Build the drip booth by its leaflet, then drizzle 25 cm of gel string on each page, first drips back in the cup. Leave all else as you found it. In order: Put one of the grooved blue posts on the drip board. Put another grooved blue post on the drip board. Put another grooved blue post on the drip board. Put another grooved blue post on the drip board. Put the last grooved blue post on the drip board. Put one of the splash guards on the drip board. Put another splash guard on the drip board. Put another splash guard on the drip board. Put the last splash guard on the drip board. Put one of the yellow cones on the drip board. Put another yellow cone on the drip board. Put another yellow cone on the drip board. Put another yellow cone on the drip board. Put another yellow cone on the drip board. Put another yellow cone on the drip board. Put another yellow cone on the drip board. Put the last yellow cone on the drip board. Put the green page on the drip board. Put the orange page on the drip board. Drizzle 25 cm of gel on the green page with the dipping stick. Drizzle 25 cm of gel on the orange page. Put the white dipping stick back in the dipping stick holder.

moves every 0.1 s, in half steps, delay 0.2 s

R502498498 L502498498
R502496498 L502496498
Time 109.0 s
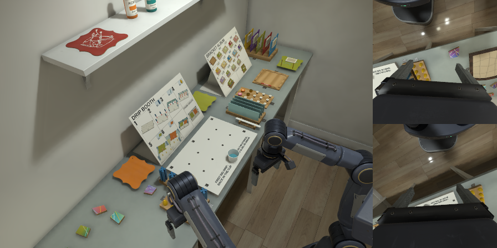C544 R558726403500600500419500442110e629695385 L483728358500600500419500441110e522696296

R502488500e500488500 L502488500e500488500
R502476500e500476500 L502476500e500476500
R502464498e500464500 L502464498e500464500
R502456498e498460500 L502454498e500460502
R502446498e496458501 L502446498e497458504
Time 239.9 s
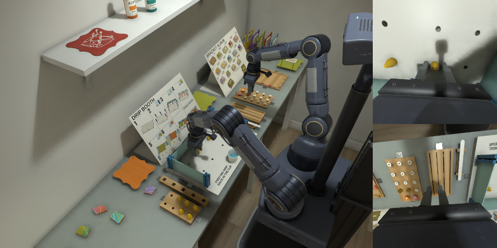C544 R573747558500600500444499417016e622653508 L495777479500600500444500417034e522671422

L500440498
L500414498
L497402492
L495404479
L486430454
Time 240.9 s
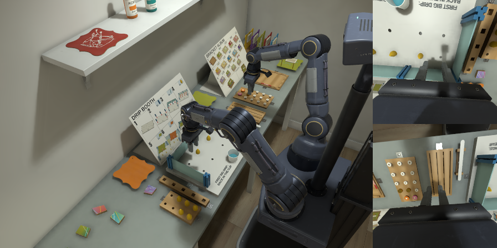C544 R573747558500600499444499417016e622653508 L488752459500600500444500417034e528658401

L466502396
L466502396
L464502396
L464502396
L469508405
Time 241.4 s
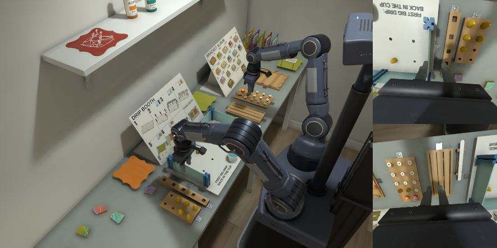C544 R573747558500600500444499417016e622653508 L479753433500600500444500417034e529655386

L472518413
L479530436
L486538458
L494542475
L498538488
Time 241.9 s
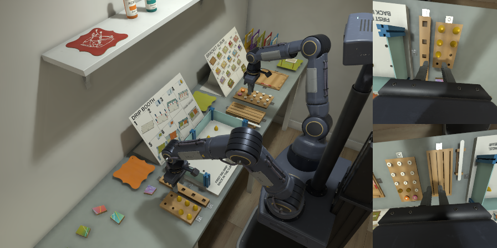C544 R573747558500600500444500417016e622653508 L472759414500600500444500417034e528656380

L501532496
L502522498
L502514498
L500506498
L502504500
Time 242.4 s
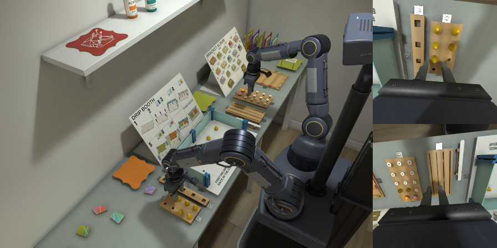C544 R573747558500600500444500417016e622653508 L472767412500600500444500417034e524658381

L502502500
hold
hold
L504508501
L504520501
L504530501
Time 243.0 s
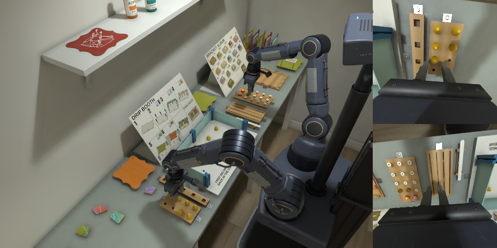C544 R573747558500600500444500417016e622653508 L472768412500600500444500417034e524659382

L502532498
L502530498
L502524498
L502514500
L502504498
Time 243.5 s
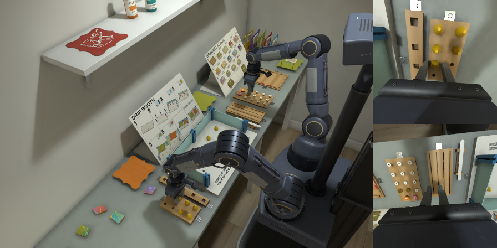C544 R573747558500600500444500417016e622653508 L472776412500600500444500417034e520661384

hold
L500498498500500500466
hold
L502500500
hold
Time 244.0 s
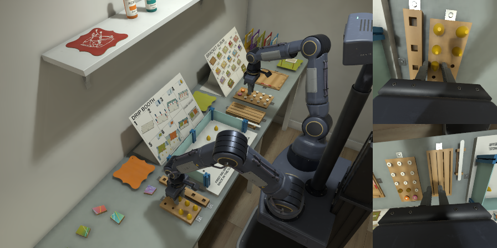C544 R573747558500600500444500417016e622653508 L472776412500600500444500417034e519662384

hold
hold
hold
hold
hold
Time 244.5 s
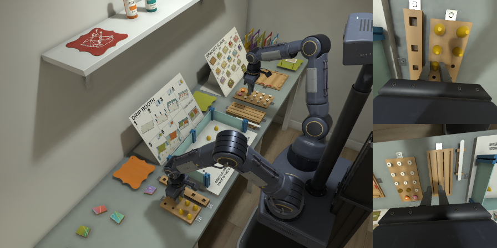C544 R573747558500600500444500417016e622653508 L472776412500600500444500417020e519662384

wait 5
L502476500
L502452502
L501424504
L505408509
L508406529
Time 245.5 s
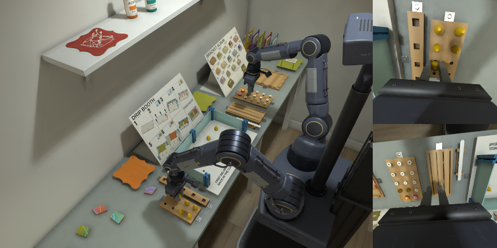C544 R573747558500600500444500417016e622653508 L472768413500600500444500417020e524659382

L514420555
L519446581
L523474594
L524492602
L525498605
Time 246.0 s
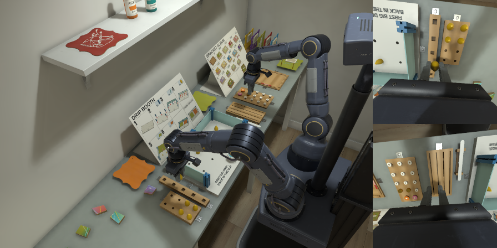C544 R573747558500600500444500417016e622653508 L476751429500600500444500417020e529655385

L525500605
L526502601
L523510590
L518522571
L510534544
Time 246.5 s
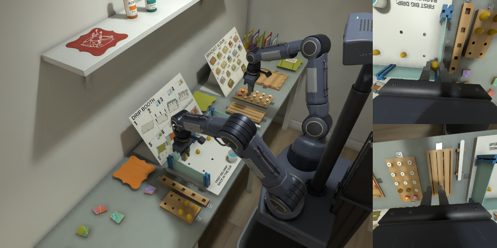C544 R573747558500600500444500417016e622653508 L482752455500600500444500417020e526658400

L507544523
L503548508
L502550500
L500546498
L501540496
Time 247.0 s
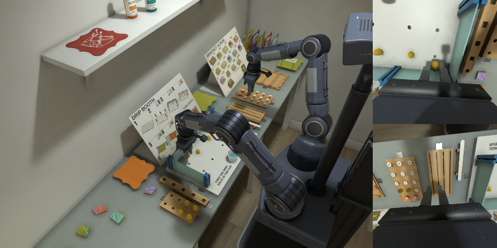C544 R573747558500600500444500417016e622653508 L484763462500600500444500417020e523663407

L500528498
L500516498
L500510498
hold
L502504498
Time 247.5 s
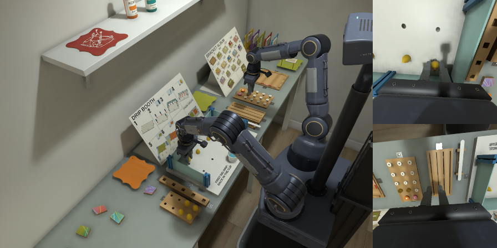C544 R573747558500600500444499417016e622653508 L484770462500600500444500417020e521666410

hold
hold
L500498498
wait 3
L502504498
L503510496502500500500
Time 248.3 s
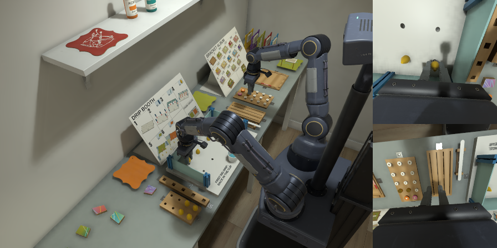C544 R573747558500600500444499417016e622653508 L484771462500600500444500417020e520666410

L503512496
L502508498
L502510498
L500512498e488510500
L500516498
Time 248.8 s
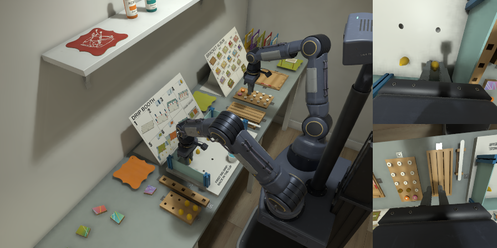C544 R573747558500600500444499417016e622653508 L484774462500600501444501417020e520667410

L500518498
hold
L500504498
hold
hold
L500502498500500500514
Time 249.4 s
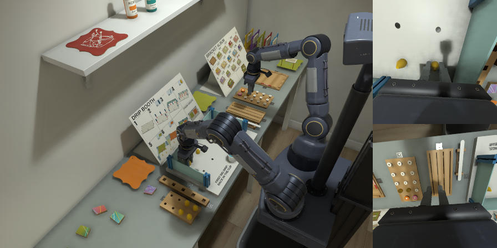C544 R573747558500600500444499417016e622652508 L484777462500600501444501417020e518668410

hold
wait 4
L502500498
hold
L502486498
L500462500
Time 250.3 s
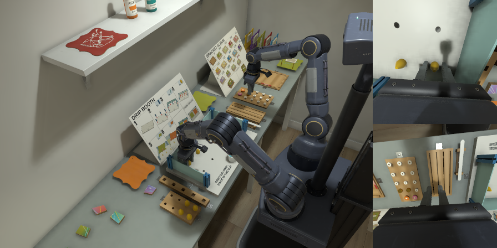C544 R573747558500600500444499417016e622652508 L484777461500600501444501417034e518668411

L500432500
L500406500
L500402486
L497410465
L493440438
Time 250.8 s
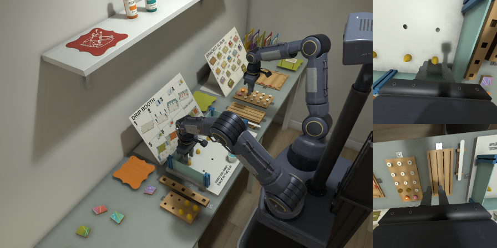C544 R573747558500600500444499417016e622652508 L484762462500600501444501417034e523662405

L487472409
L485498391
L484504385
L484502387
L484502385
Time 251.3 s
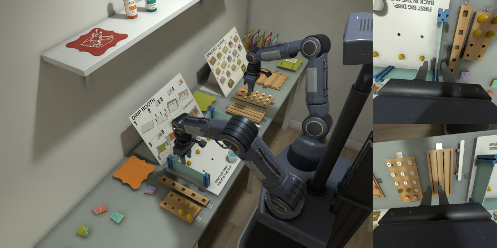C544 R573747558500600500444499417016e622653508 L481752441500600501444501417034e528655389

L484502385
L484504385498500500500
L485508391
L488516403
L491526420
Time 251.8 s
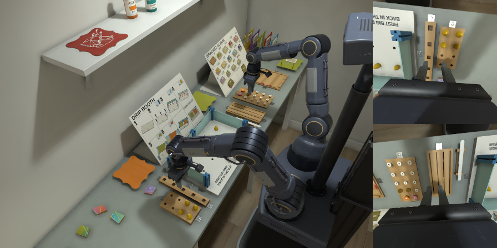C544 R573747558500600500444499417016e622653508 L476753412500600501444501417034e533653376

L493536449
L496542469
L500544486
L501536494
L500522498
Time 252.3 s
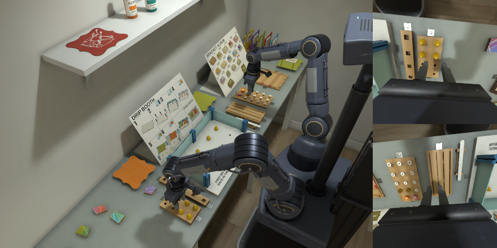C544 R573747558500600500444500417016e622653508 L474762397500600500444501417034e530655373

L502512498
L502508500
hold
hold
L502500498
